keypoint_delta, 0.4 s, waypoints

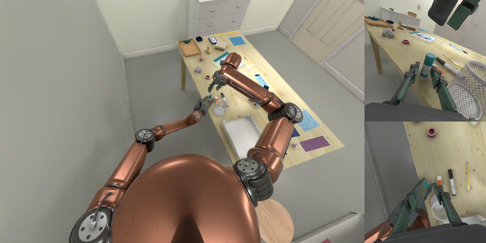R 224 667 590, -7 97 25, 96 0 29, 50. L 219 802 599, 52 29 80, 84 -1 -55, 36. Camera 1577, 0 90 44, 100 0 0

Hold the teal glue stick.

R500500500 L500500501470501519531500479
